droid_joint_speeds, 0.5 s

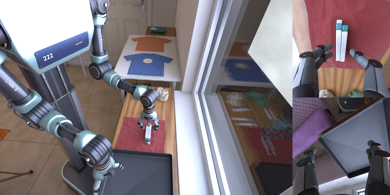R joints -1 -11 99 -11 -98 -92, 411 -180 142, 0 0 -100, 0 100 0, 126, tips 0 -75 146, 12 74 147, -12 74 147. L joints -5 -7 90 -7 -84 26, 383 191 66, 0 0 -100, -90 -45 0, 44, tips 0 31 146, 12 -30 147, -12 -30 147. Torso joints 851. Base. Camera 687 -347 846, -38 64 -66, 85 52 1

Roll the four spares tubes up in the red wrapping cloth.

[0.00, 0.00, 0.00, 0.00, 0.00, 0.00, 0.00, 0.000, 0.000, 0.000, 0.000, 0.000, 0.000, 0.000, 0.000, 0.000, -0.03, 0.02, 0.12, 0.02, -0.09, -0.01, 0.65, 0.000, 0.000, 0.000, 0.000, 0.000, 0.000, 0.000, 0.000, 0.000, 0.000, 0.000, 0.000, 0.000]
